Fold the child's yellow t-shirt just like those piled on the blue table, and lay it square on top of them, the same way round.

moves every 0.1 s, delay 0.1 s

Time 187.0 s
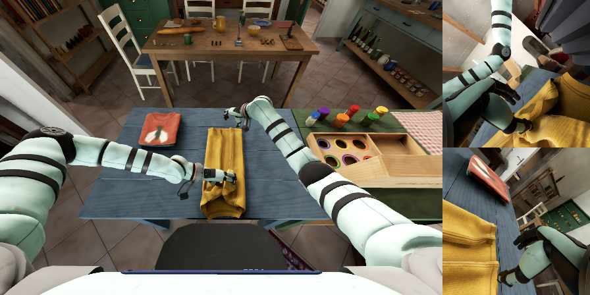C555 R509628376495598519425484564057t513505604i518574605m503574605e565596288 L501634301548588501412548498049t513493605i517430605m503432605e400567295 E500550

L506497493500500509500m501496500
L505497494500500509500t500499500
L504497494500501509500i500501500
L504498495500501509500
L504498497500500509500
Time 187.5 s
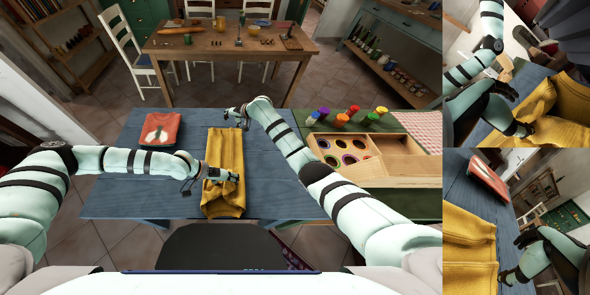C555 R509628376495598519425484564057t513505604i518574605m503574605e565596288 L501634301533595501405533499055t513495604i517427605m504427605e399575291 E500550

L503498497500500508500
L503498497500500507500
L503498497500500506500
L502498497500500505500
L502499497500500503500
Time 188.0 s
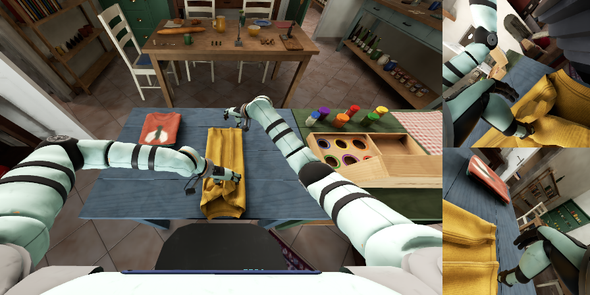C555 R509628376495598519425484564057t513505604i518574605m503574605e565596288 L502633301519598501402519498055t513494604i517427605m504427605e403573294 E500550

hold
L501499498500500501500
hold
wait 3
L502500496
hold
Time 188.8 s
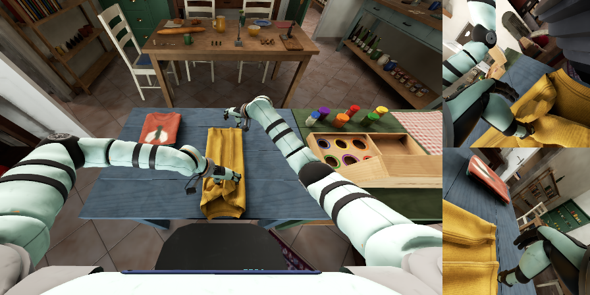C555 R509628376495598519425484564057t513505604i518574605m503574605e565596288 L501633301518598501402518498055t513494604i517427605m504427605e403573295 E500550

hold
hold
L503500497500500503500t500505500i500495500m500496500
L504500496500500507500
L504499496499500509500m500496500
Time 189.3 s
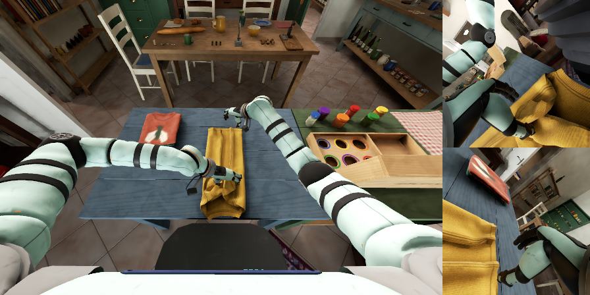C555 R509628376495598519425484564057t513505604i518574605m503574605e565596288 L502633301513599501401513498061t512498604i517424605m504424605e405572296 E500550

L504499497499500509500
L505500497500501509500
L505500497500500510500
L504500497500500511500
L504500497500500511500
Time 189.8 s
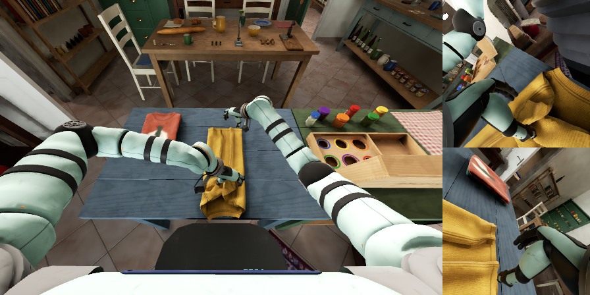C555 R509628376495598519425484564057t513505604i518574605m503574605e565596288 L503633300495600500400495498064t512499604i517423605m504422605e414567302 E500550

L505500498500500510500
L504501498499500510500
L504503498499500511500
L504504498500500511500
L503505498500500510500
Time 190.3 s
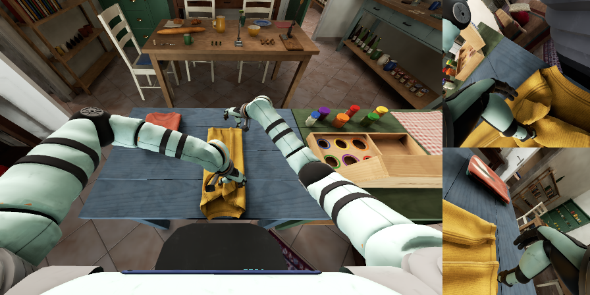C555 R509628376495598519425484564057t513505604i518574605m503574605e564596288 L504635300475597499403475498064t512499604i517423605m504422605e426561306 E500550

L503505498500500508500
L502504498500500506500
L501502498
L498500498500500501500
L494499498
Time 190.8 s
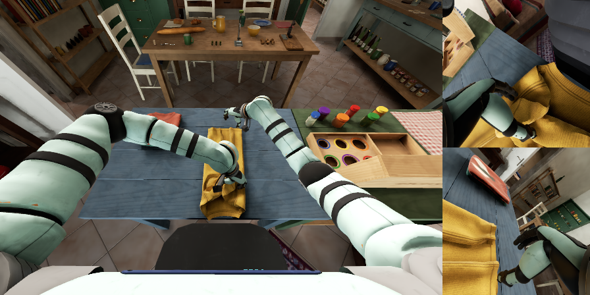C555 R509628376495598519425484564057t513505604i518574605m503574605e564596288 L504637300466594499406466498064t512499604i517423605m504422605e431560307 E500550

L491499498
L490500497
L490500497
L490500498
L491499498
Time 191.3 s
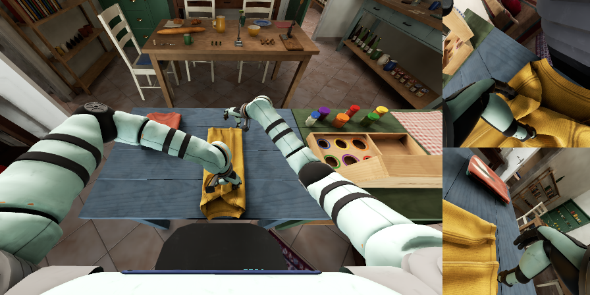C555 R509628376495598519425484564057t513505604i518574605m503574605e564596288 L499637299466594499406466498064t512499604i517423605m504422605e426560306 E500550

L492498498
L493498498
L494497498
L495497498
L495497498
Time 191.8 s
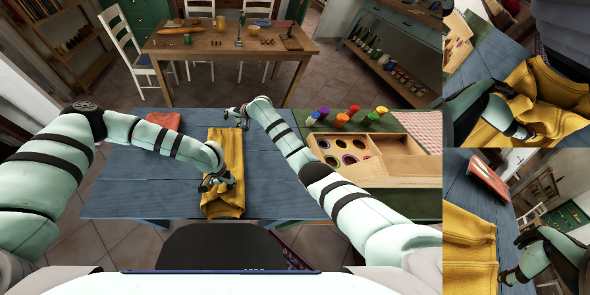C555 R509628376495598519425484564057t513505604i518574605m503574605e564596288 L494636299466594499406466498064t512499604i517423605m504422605e421558306 E500550

L495497498
L496497498
L498498498
hold
hold
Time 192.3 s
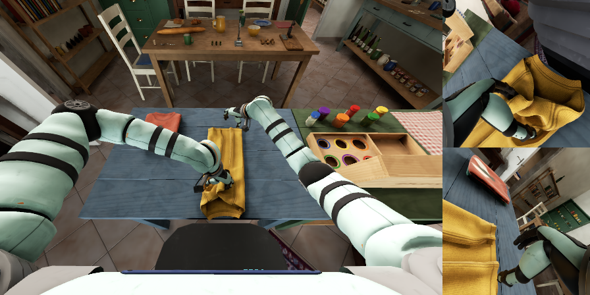C555 R509628376495598519425484564057t513505604i518574605m503574605e564596288 L491635299466594499406466498064t512499604i517423605m504422605e419557305 E500550

hold
hold
hold
L501499499
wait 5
L498499498
L496498498501501501500
L495497498
L494497498
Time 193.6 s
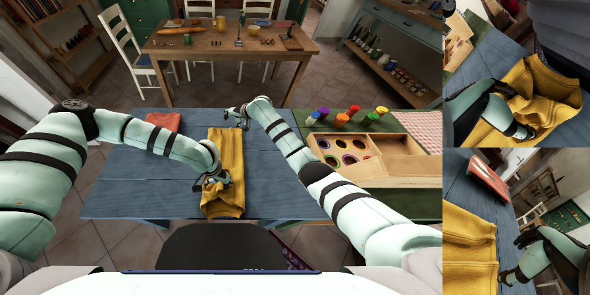C555 R509628376495598519425484564057t513505604i518574605m503574605e564596288 L490634299466594500406466498064t512499604i517423605m504422605e418557305 E500550

L493497499
L493497498
L492498498
L491499498
L491499498500499500500
